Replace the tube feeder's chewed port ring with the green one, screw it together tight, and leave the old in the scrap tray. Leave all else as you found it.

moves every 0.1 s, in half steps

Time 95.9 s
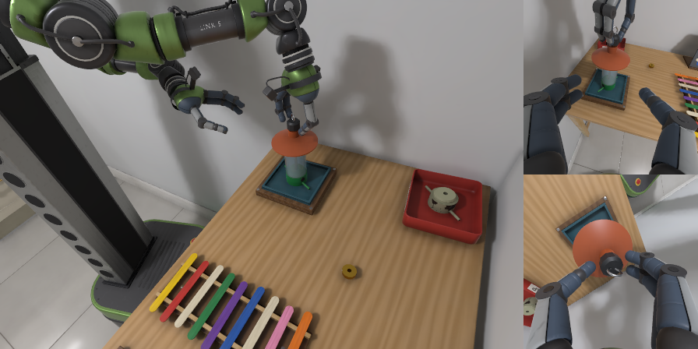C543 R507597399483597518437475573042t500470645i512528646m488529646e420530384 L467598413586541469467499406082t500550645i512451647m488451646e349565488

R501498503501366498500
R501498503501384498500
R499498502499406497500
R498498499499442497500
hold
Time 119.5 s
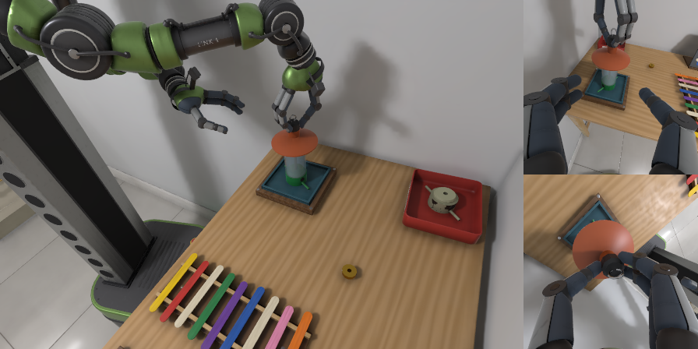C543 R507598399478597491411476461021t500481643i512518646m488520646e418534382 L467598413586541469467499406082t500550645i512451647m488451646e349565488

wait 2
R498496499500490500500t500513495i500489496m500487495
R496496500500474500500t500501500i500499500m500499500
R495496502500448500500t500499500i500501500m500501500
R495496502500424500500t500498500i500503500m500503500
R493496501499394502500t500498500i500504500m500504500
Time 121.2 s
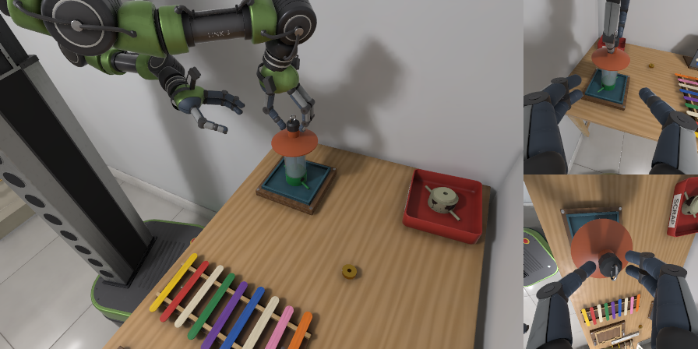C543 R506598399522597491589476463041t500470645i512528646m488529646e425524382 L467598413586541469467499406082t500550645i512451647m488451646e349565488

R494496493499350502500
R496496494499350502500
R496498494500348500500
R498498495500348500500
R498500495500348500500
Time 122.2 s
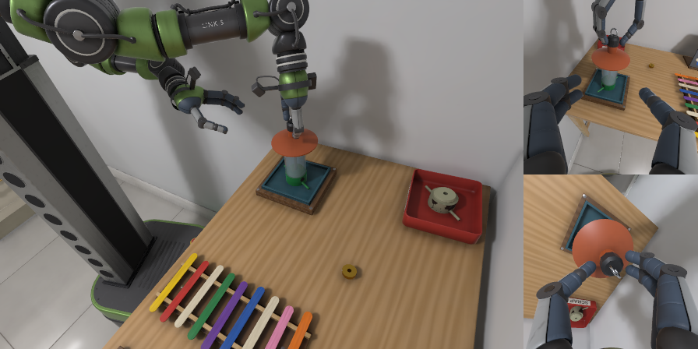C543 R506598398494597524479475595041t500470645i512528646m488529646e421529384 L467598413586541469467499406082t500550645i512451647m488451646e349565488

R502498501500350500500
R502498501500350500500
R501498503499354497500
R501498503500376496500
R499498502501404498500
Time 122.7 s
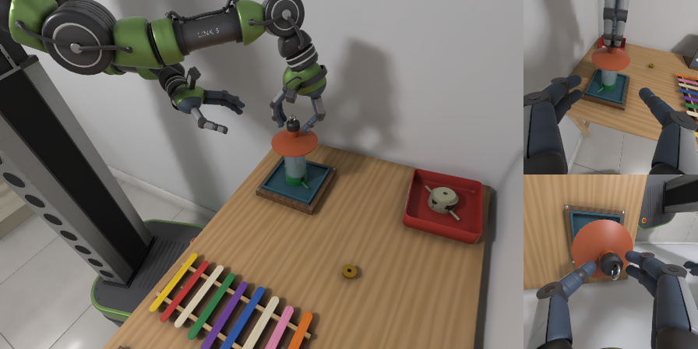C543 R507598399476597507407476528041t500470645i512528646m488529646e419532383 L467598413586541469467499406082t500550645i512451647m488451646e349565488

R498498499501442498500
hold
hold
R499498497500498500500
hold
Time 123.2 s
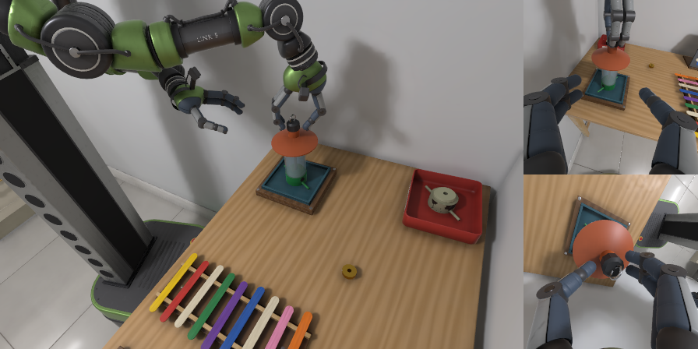C543 R507598399476597501403476503041t500470645i512528646m488529646e418533382 L467598413586541469467499406082t500550645i512451647m488451646e349565488

R498498499
hold
Rt500508500i500493500m500492500
Rt500512500i500489500m500488500
R496498498t500506500i500496500m500495500
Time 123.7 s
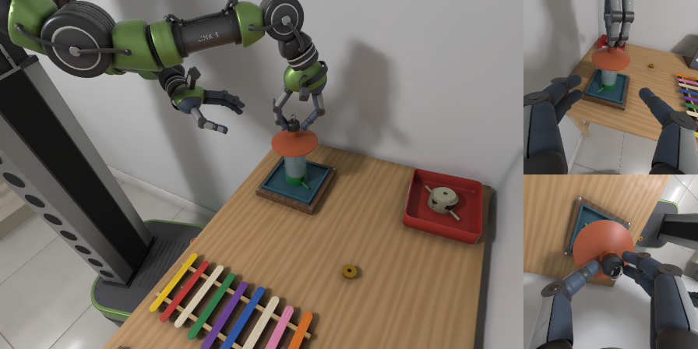C543 R507598399476597501403476503027t500478645i512522646m488522647e418533382 L467598413586541469467499406082t500550645i512451647m488451646e349565488

Rt500508498i500494499m500494499
Rt500517493i500487496m500487495
Rt500527486i500478491m500478491
R496498498500514500500t500528486i500478491m500477491
R495496496500540500500t500528486i500477491m500477491
R495496496500574500500t500527487
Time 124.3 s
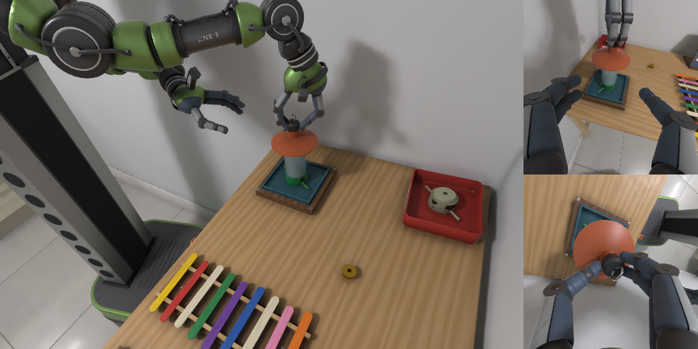C543 R507598399476597502404476510022t500481644i512520646m488520646e418533382 L467598413586541469467499406082t500550645i512451647m488451646e349565488

R493496495500606500500
R493496495500626500500
R493496495498636499500
R493496495498640499500
R493496497498642499500
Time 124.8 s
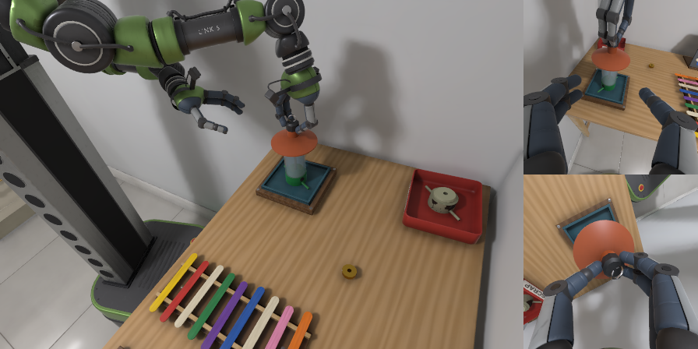C543 R506598398486597520445476580022t500481644i512520646m488520646e420531384 L467598413586541469467499406082t500550645i512451647m488451646e349565488

R493496497500642500500
R492496499500642500500
R492496499500640500500
R493496501500640500500
R493496501499640502500
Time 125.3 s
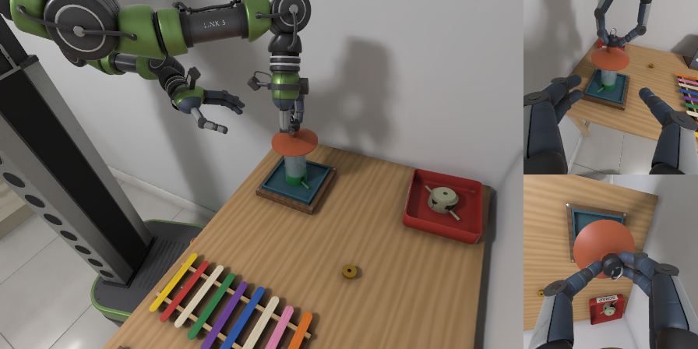C543 R506598398510597522540476588022t500481644i512520646m488520646e423526384 L467598413586541469467499406082t500550645i512451647m488451646e349565488

R493496501499642502500
R495496502500642500500
R497496503500642500500
R496498505502640501500
R496498505502640501500
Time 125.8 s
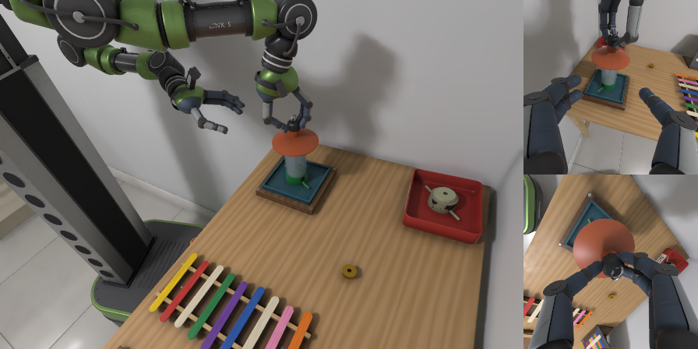C543 R505598399524597502596476512022t500481644i512520646m488520646e426522384 L467598413586541469467499406082t500550645i512451647m488451646e349565488

R498496504503642499500
R498496504501642498500
R499496502501642498500
R501498503501642498500
R502498501503642499500
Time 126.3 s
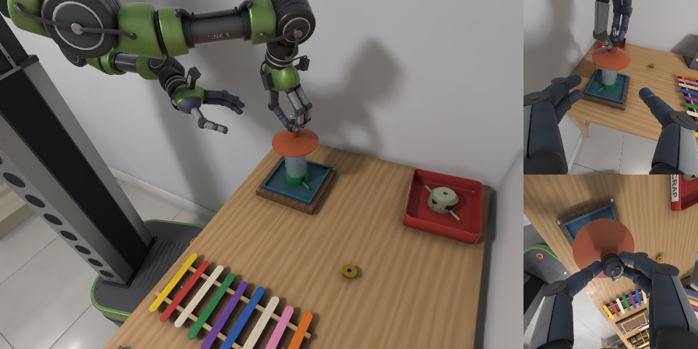C543 R506598400514597480560476424022t500481644i512520646m488520646e424526382 L467598413586541469467499406082t500550645i512451647m488451646e349565488

R504498502503642499500
R504498500501642498500
R504496500501642498500
R503496497499642497500t500526488i500476490m500477490
R502498496499642497500
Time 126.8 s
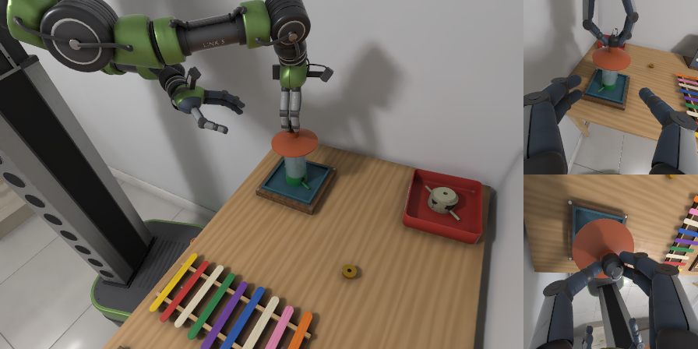C543 R506598399490597478466476409022t500481644i512520646m488520646e420531381 L467598413586541469467499406082t500550645i512451647m488451646e349565488

R502498496499634497500
R502498496499620497500
R502498496499590497500
R499498497499552497500
hold
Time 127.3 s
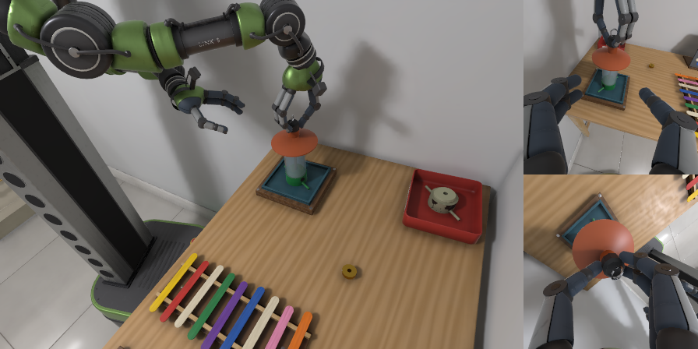C543 R507598399478597490412476459022t500481644i512520646m488520646e418533382 L467598413586541469467499406082t500550645i512451647m488451646e349565488

hold
hold
hold
R498496499500488500500t500514495i500488496m500488496
R496496498500474500500t500499500i500499500m500499500
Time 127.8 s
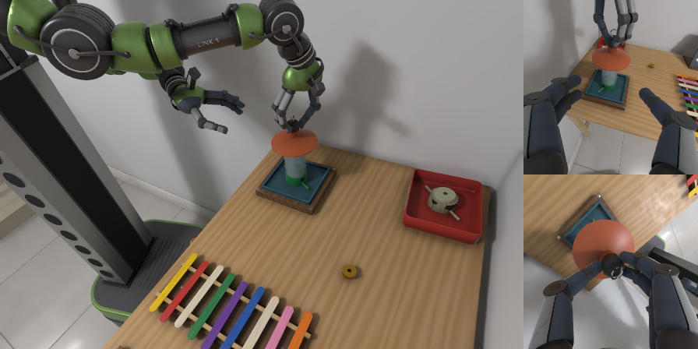C543 R507598399478597490412476459023t500480644i512520646m488520646e418533382 L467598413586541469467499406082t500550645i512451647m488451646e349565488

R496496500500448500500t500499500i500501500m500502500
R495496502500424500500t500498500i500503500m500503500
R495498502500394500500t500498500i500504500m500504500
R493498501500372500500t500494500i500506500m500507500
R493498501500358500500t500493500i500506500
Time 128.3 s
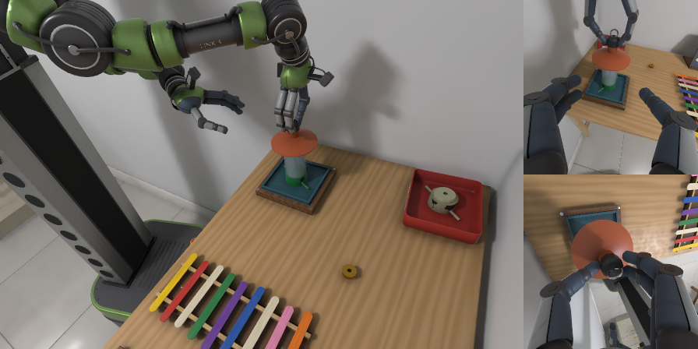C543 R506598399489597478457475413034t500475644i512526646m488525646e419532381 L467598413586541469467499406082t500550645i512451647m488451646e349565488

R491498501502352501500t500494501
R491498501502350501500
R492498499502350501500
R492498499502350501500m500501500
R493498497502350501500
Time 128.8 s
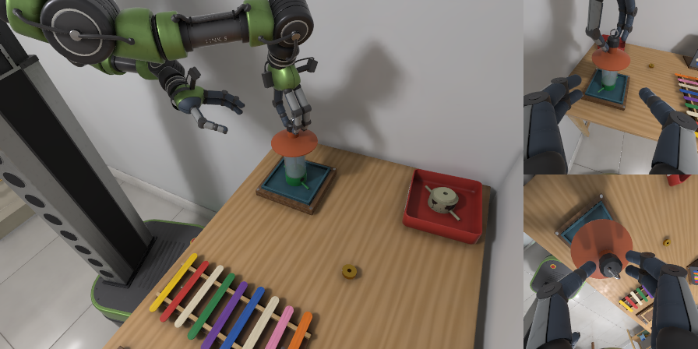C543 R506598399514597480557476421042t500470645i512529646m488528646e423527382 L467598413586541469467499406082t500550645i512451647m488451646e349565488

R493498497502350501500
R493498495502350501500
R493498495499352502500
R494496493499352502500
R496496494499350502500
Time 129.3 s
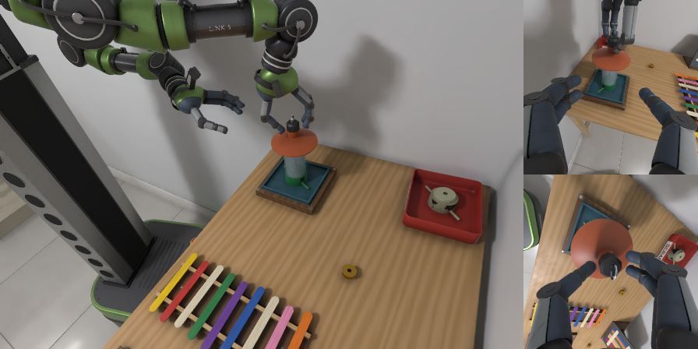C543 R506598399524597503596476513042t500470645i512529646m488529646e426522383 L467598413586541469467499406082t500550645i512451647m488451646e349565488

R498498495500350500500
R498498495500350500500
R498498495500354500500
R498498495497374501500
R497496497497402501500
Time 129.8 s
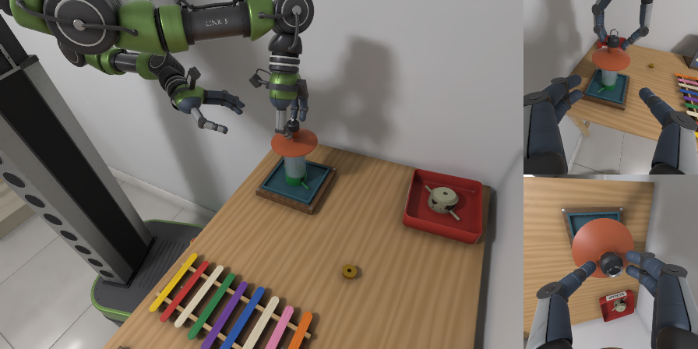C543 R506598398511597522545476586042t500470645i512529646m488529646e424524384 L467598413586541469467499406082t500550645i512451647m488451646e349565488

R496498498498442499500
R498498499500472500500
hold
hold
R496498498
hold
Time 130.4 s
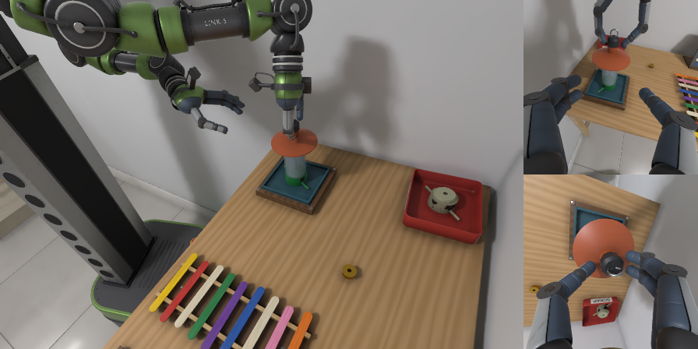C543 R506598398505597523522476595042t500470645i512529646m488529646e423525384 L467598413586541469467499406082t500550645i512451647m488451646e349565488

Rt500508500i500492500m500492500
Rt500512500i500489500m500489500
Ri500489500m500489500
Rt500507498i500495499m500495499
Rt500516493i500488496m500489496
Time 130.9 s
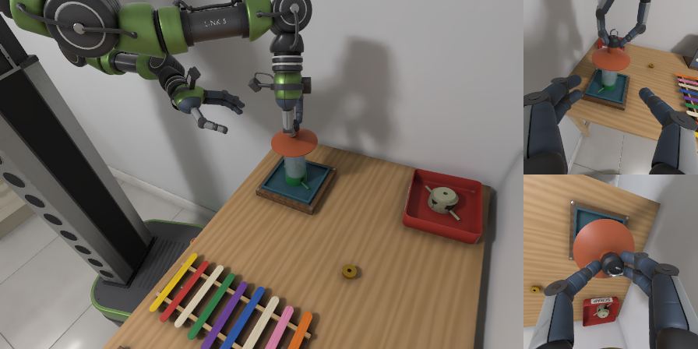C543 R506598398505597523522476595025t500479646i512521647m488520647e423526384 L467598413586541469467499406082t500550645i512451647m488451646e349565488

Rt500526486i500480491m500481492
R496498500500514500500t500525488i500480492m500482493
R495496502501540498500t500526487i500477491m500479492
R493496501501574498500t500527487i500476490m500478491
R492496503500604500500
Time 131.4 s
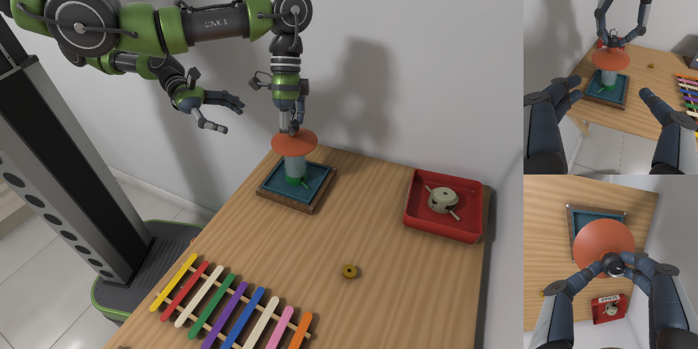C543 R506598398510597522539476589021t500481644i512521646m488519646e423525384 L467598413586541469467499406082t500550645i512451647m488451646e349565488

R492496503500624500500i500475490
R492496503500632500500
R494496504500636500500
R495496502500636500500
R497496503500636500500
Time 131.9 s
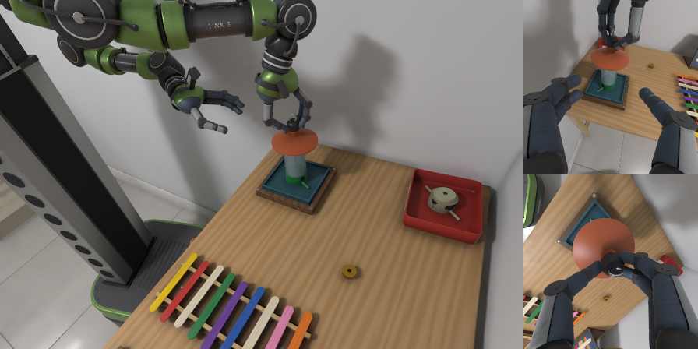C543 R505598399523597505595476521021t500481644i512520646m488518645e426522384 L467598413586541469467499406082t500550645i512451647m488451646e349565488

R497496503500636500500
R498496504502638501500
R499498502502638501500
R501496503501638498500
R501496503501638498500
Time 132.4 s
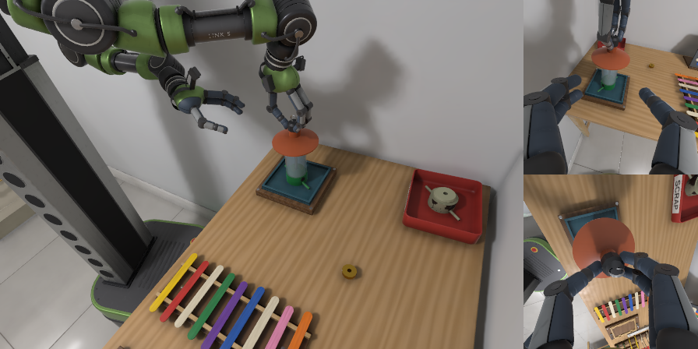C543 R506598399517597483570476433021t500481644i512520646m488519646e425524382 L467598413586541469467499406082t500550645i512451647m488451646e349565488

R501496503501638498500
R502496501500638500500
R502496501500630500500
R503498499500618500500
R501498498501590498500
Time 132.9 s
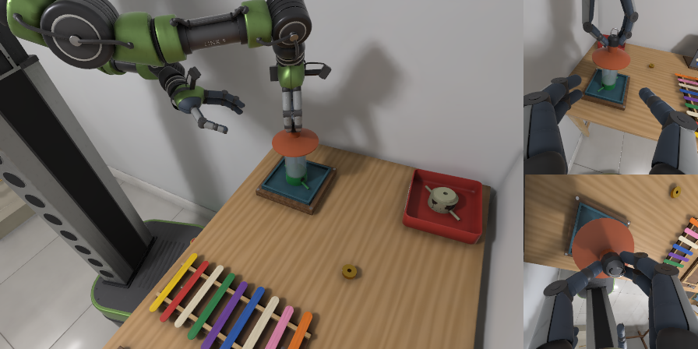C543 R506598400495597476486476404022t500481644i512520646m488520646e421529381 L467598413586541469467499406082t500550645i512451647m488451646e349565488

R498498499501554498500
Rt500526488i500477490m500476490
Ri500480491
hold
Rt500524489i500481492m500476490
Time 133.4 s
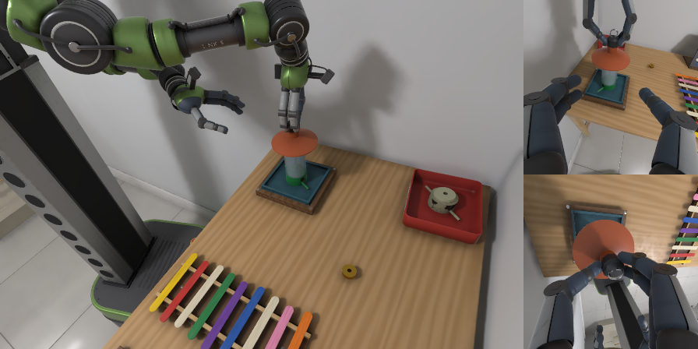C543 R507598400491597479464477410021t500481644i512518646m488521646e420531381 L467598413586541469467499406082t500550645i512451647m488451646e349565488

R494496498498502499500t500519492i500486494m500482493
Rt500506498i500495498m500494498
Rt500499500i500501500m500501500
Rt500498500i500502500m500502500
Rt500497500i500503500m500503500
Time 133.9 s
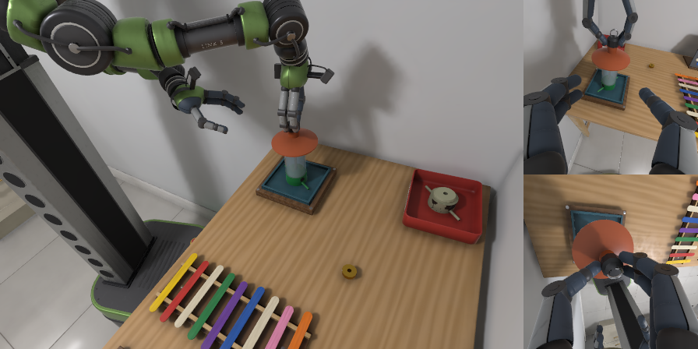C543 R506598400491597478464476410026t500478644i512520646m488522647e420531381 L467598413586541469467499406082t500550645i512451647m488451646e349565488

Rt500497500i500504500m500504500
Rt500487501i500514500m500511500
Rt500485501
Rt500490501
hold
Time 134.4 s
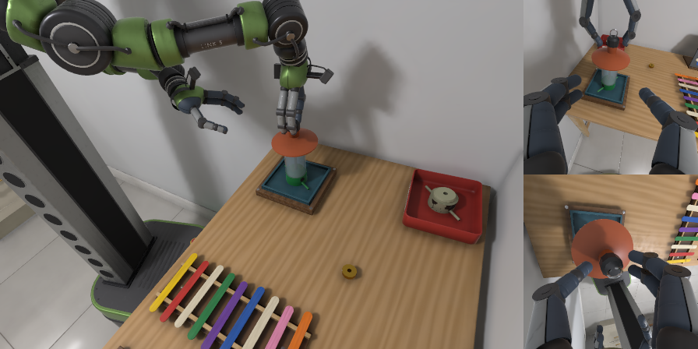C543 R506598400491597478464476410051t500465645i512533646m488532647e420531381 L467598413586541469467499406082t500550645i512451647m488451646e349565488

R498496499i500501501
R498484499
R498466499
R496442498
R489426500500498496500
R471426501502494486500
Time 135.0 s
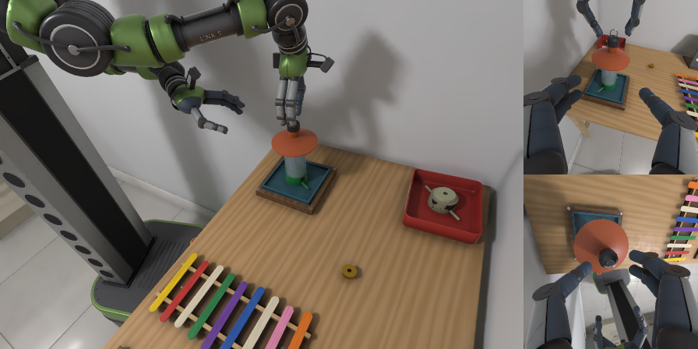C543 R506590400492597478464476410052t500465645i512534647m488534647e419532381 L467598413586541469467499406082t500550645i512451647m488451646e349565488

R450438506502488473500
R425454508502484458500
R407468510502478447500
R394478511502476442500
R391482512503474441500
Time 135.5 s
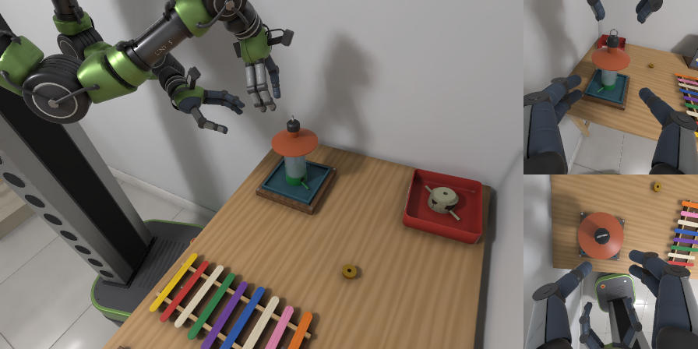C543 R493581402523595480469488406052t500465645i512534647m488534647e395554379 L467598413586541469467499406082t500550645i512451647m488451646e349565488

R396484512503476441500
R406486509503478445500
R419488508502480453500
R438490505502484462500
R460494503502490475500
